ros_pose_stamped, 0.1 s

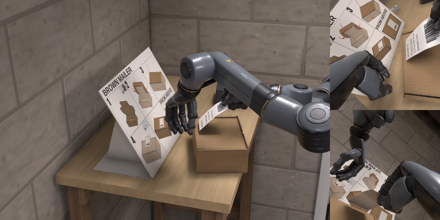R 567 -122 178, 81 -15 -57, 56 -8 82, 0, tips 18 27 122, 23 40 121, 6 43 122, -13 48 121. L 676 -11 136, -12 15 -98, -62 76 19, 16, tips 17 -31 123, 25 -63 124, 6 -63 125, -14 -63 121. Base. Camera 598 1235 773, 10 -90 -42, -99 -10 -2
right_pose: {position: {x: 0.5672, y: -0.1221, z: 0.1783}, orientation: {x: 0.674, y: 0.574, z: 0.294, w: 0.360}}
right_gripper: {position: 0.0000}
right_thumb: {thumb_x: 0.0176, thumb_y: 0.0271, thumb_z: 0.1222}
right_index: {index_x: 0.0229, index_y: 0.0401, index_z: 0.1209}
right_middle: {middle_x: 0.0056, middle_y: 0.0434, middle_z: 0.1224}
right_ring: {ring_x: -0.0126, ring_y: 0.0478, ring_z: 0.1210}
left_pose: {position: {x: 0.6762, y: -0.0114, z: 0.1359}, orientation: {x: 0.333, y: -0.938, z: -0.089, w: 0.031}}
left_gripper: {position: 0.0156}
left_thumb: {thumb_x: 0.0168, thumb_y: -0.0307, thumb_z: 0.1233}
left_index: {index_x: 0.0249, index_y: -0.0626, index_z: 0.1245}
left_middle: {middle_x: 0.0056, middle_y: -0.0629, middle_z: 0.1248}
left_ring: {ring_x: -0.0140, ring_y: -0.0633, ring_z: 0.1212}
base: {forward: 0.0000, left: 0.0000, turn_left: 0.000}

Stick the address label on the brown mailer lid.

right_pose: {position: {x: 0.5611, y: -0.1224, z: 0.1611}, orientation: {x: 0.674, y: 0.575, z: 0.294, w: 0.359}}
right_thumb: {thumb_x: 0.0177, thumb_y: 0.0318, thumb_z: 0.1211}
right_index: {index_x: 0.0229, index_y: 0.0373, index_z: 0.1199}
right_middle: {middle_x: 0.0056, middle_y: 0.0427, middle_z: 0.1220}
right_ring: {ring_x: -0.0123, ring_y: 0.0485, ring_z: 0.1210}
left_pose: {position: {x: 0.6760, y: -0.0116, z: 0.1358}, orientation: {x: 0.333, y: -0.938, z: -0.089, w: 0.031}}
left_gripper: {position: 0.0160}
left_thumb: {thumb_x: 0.0173, thumb_y: -0.0308, thumb_z: 0.1237}
left_index: {index_x: 0.0246, index_y: -0.0629, index_z: 0.1245}
left_middle: {middle_x: 0.0056, middle_y: -0.0631, middle_z: 0.1248}
left_ring: {ring_x: -0.0145, ring_y: -0.0632, ring_z: 0.1212}
